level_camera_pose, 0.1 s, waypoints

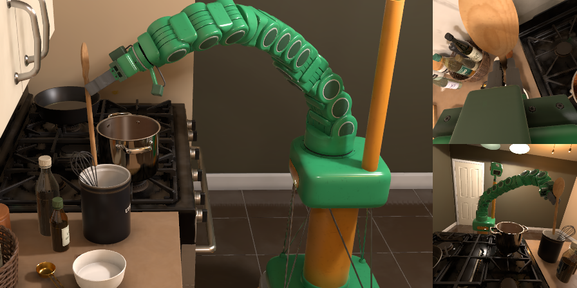R -270 564 1473, -83 56 -7, 7 22 97, 9. Camera 926, 2 43 90, 100 -4 0
R432641618417556493507522597009

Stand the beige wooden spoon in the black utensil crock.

R431657615418556492506523597000
